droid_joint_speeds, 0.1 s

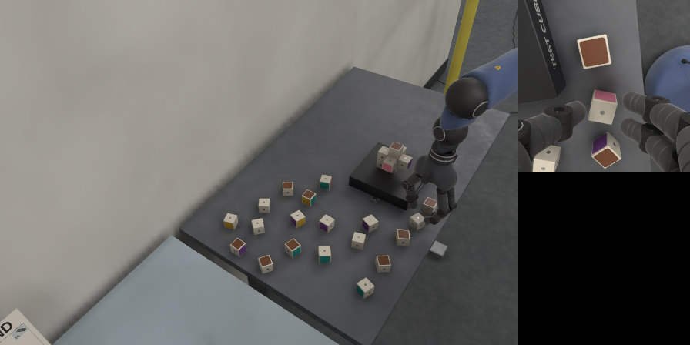R joints 120 51 -123 131 -65 9 -11, 578 -243 61, 0 10 -99, -100 3 0, 37, tips 0 -30 177, 15 29 178, -15 29 178. Torso joints 575. Base. Camera 199 557 1013, 59 -41 -70, -64 -77 -8

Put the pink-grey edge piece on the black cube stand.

[-0.14, -0.02, -0.02, -0.02, 0.05, -0.14, -0.02, 0.76, 0.000, 0.000, 0.000, 0.000, 0.000, 0.000, 0.000, -0.010, 0.002, 0.000, 0.000, 0.000, 0.00]
